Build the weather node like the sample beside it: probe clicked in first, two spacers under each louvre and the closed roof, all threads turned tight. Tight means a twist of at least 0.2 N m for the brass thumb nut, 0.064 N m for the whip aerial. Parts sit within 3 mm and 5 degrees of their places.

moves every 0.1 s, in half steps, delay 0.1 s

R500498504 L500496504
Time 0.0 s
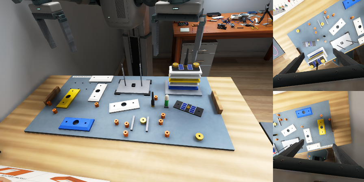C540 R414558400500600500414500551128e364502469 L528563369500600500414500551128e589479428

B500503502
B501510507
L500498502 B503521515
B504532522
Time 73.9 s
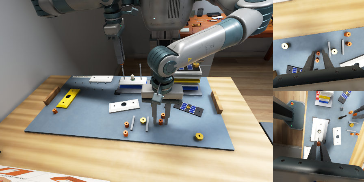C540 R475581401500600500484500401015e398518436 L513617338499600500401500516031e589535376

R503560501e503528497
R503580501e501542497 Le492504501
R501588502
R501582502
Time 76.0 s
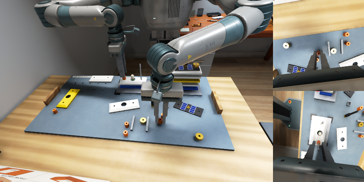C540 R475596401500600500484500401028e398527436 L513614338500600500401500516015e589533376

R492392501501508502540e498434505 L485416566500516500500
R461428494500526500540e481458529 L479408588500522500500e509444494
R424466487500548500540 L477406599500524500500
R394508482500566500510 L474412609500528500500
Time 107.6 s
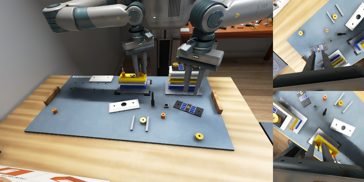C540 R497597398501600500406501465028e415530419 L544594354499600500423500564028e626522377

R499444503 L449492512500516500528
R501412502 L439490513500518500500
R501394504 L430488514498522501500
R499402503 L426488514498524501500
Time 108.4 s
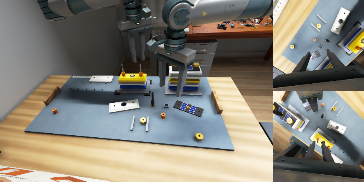C540 R495577397501600500407501464030e414519420 L523592357500600500440500580073e608522375

R387518465500492500500e430518568 L419496517500526500500e421498501
R375530461500490500500e429524575 L420496516498524501500e419498502
R369538461500490500500 L420500516498524501500e420500505
R368542460499488503500 L424508515498524501500
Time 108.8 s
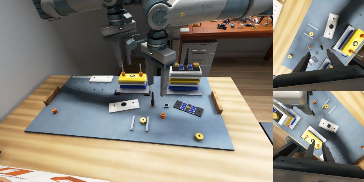C540 R477580391501600500408501460031e404520429 L510591360500600500451500587073e596521375

R370544459499488503500 L428516513500524500500
R370544459499490503500 L432524512500522500500
R370544459498490501500 L434530513500522500500
R370544459498490501500 L434536513498522501500
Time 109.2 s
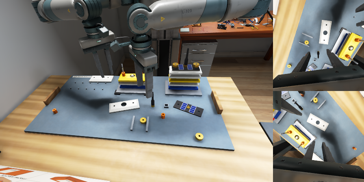C540 R456587384501600501411501454031e395524441 L498594361500600500463500593073e584522376

R370542459498490501500e476514542 L434538513498522501500
R370542459499490503500e480512536 L436540512498520501500
R370542459499490503500e484510530 L440540511498520501500
R370544459499490503500e489514521 L442540512499518503500
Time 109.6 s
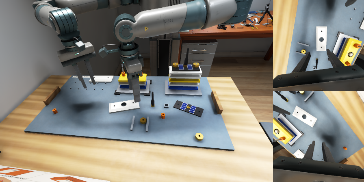C540 R435594378501600501414501450031e390527449 L488601363500600500474500597073e573526378

R370542459498490501500 L446536510499518503500
R370542459498490501500 L454530509500514500500
R370542459498490501500 L461526509500512500500
R377540460499490503500 L469520508500510500500
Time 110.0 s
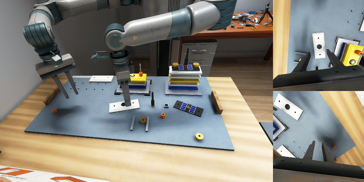C540 R414602371502600501417502445031e388529452 L479607365500600500483500599073e563530382

R387538463499490503500 L475516508498508501500
R408530469497492503500 L485510506498506501500
R431522478
R461512488
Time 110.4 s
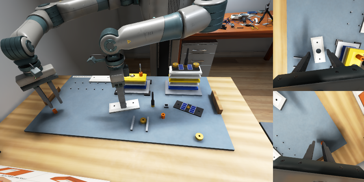C540 R398607366501600501419502441031e389532450 L475609365500600500487500599073e558532384

R483504494498498501500
hold
hold
hold
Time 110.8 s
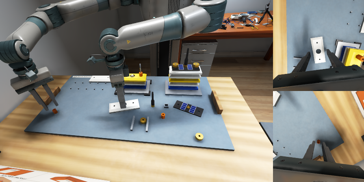C540 R393609364501600500420501440031e390533449 L474609365500600499488501599073e558532384

hold
hold
hold
R505496502
hold
R504496500
R504496500
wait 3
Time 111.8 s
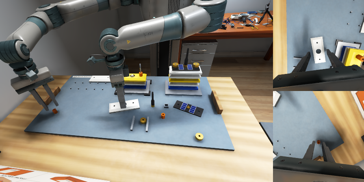C540 R393609364501600500420501440031e390533449 L474609365500600499488501599073e558532384

Re503512492 L503514501501500502500
L503528501
L503544501503500501500
L503544501
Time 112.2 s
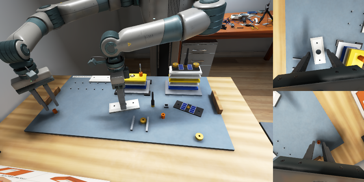C540 R393609364501600500420500440031e390534449 L474611366500600500488500599073e558534384

L503536503
L503526503
hold
hold
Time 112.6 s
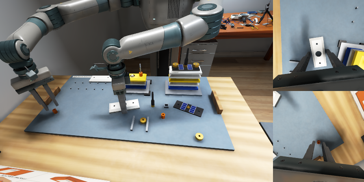C540 R393609364501600500420501440031e390534449 L475618365500600501488499599073e558539385

hold
hold
L501498504500500500474
hold
hold
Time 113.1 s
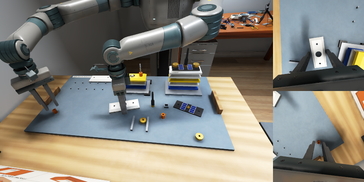C540 R393609364501600500420501440031e390534449 L475619365500600501488499599060e558539385

hold
L503496501
L503486501498500501500
L503474501497500499500
L503452501
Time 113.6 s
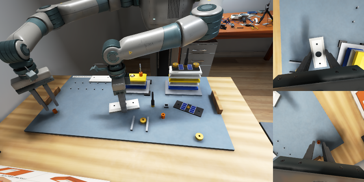C540 R393609364501600500420501440031e390534449 L474618365500600500488500599057e557539385

L504434505
L510412524500506500500e507450491
L518396547500510500500e520438486
Re504502494 L524386561500514500500e528430485
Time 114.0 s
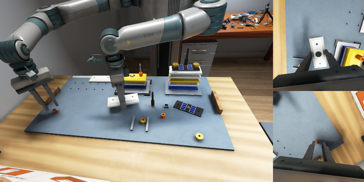C540 R393609364501600500420501440031e390534449 L475608367500600499489501599057e558534384

L526382571502516499500
L525380574502516499500
L526380576502518499500
L526388578502518499500
